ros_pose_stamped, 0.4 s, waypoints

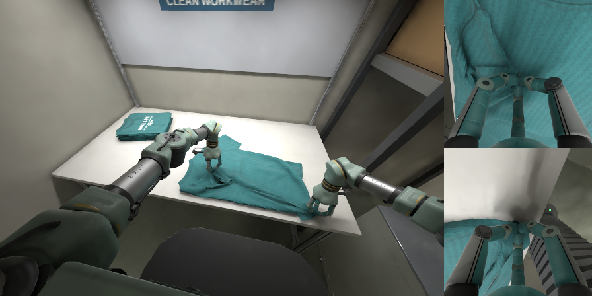R 454 -339 25, -22 0 -98, -93 31 21, 1, tips 0 -9 143, 8 5 143, -7 4 143. L 589 164 32, -25 0 -97, 62 77 -16, 1, tips 0 9 143, 7 -4 142, -7 -3 142. Base. Camera 108 15 683, 70 14 -70, 19 -98 0
right_pose: {position: {x: 0.4545, y: -0.3392, z: 0.0252}, orientation: {x: 0.585, y: -0.804, z: -0.064, w: 0.091}}
right_gripper: {position: 0.0015}
right_thumb: {thumb_x: 0.0000, thumb_y: -0.0091, thumb_z: 0.1431}
right_index: {index_x: 0.0078, index_y: 0.0045, index_z: 0.1428}
right_middle: {middle_x: -0.0070, middle_y: 0.0040, middle_z: 0.1427}
left_pose: {position: {x: 0.5891, y: 0.1642, z: 0.0316}, orientation: {x: -0.340, y: -0.932, z: 0.041, w: 0.118}}
left_gripper: {position: 0.0011}
left_thumb: {thumb_x: 0.0000, thumb_y: 0.0094, thumb_z: 0.1427}
left_index: {index_x: 0.0072, index_y: -0.0037, index_z: 0.1417}
left_middle: {middle_x: -0.0074, middle_y: -0.0034, middle_z: 0.1422}
base: {forward: 0.0000, left: 0.0000, turn_left: 0.000}

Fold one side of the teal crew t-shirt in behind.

right_pose: {position: {x: 0.4565, y: -0.3397, z: 0.0230}, orientation: {x: 0.586, y: -0.805, z: -0.053, w: 0.071}}
right_gripper: {position: 0.0045}
right_thumb: {thumb_x: 0.0000, thumb_y: -0.0196, thumb_z: 0.1446}
right_index: {index_x: 0.0149, index_y: 0.0086, index_z: 0.1433}
right_middle: {middle_x: -0.0145, middle_y: 0.0085, middle_z: 0.1432}
left_pose: {position: {x: 0.5939, y: 0.1622, z: 0.0292}, orientation: {x: -0.341, y: -0.934, z: 0.036, w: 0.099}}
left_gripper: {position: 0.0054}
left_thumb: {thumb_x: 0.0000, thumb_y: 0.0200, thumb_z: 0.1444}
left_index: {index_x: 0.0152, index_y: -0.0088, index_z: 0.1434}
left_middle: {middle_x: -0.0149, middle_y: -0.0084, middle_z: 0.1438}
base: {forward: 0.0001, left: 0.0000, turn_left: 0.000}
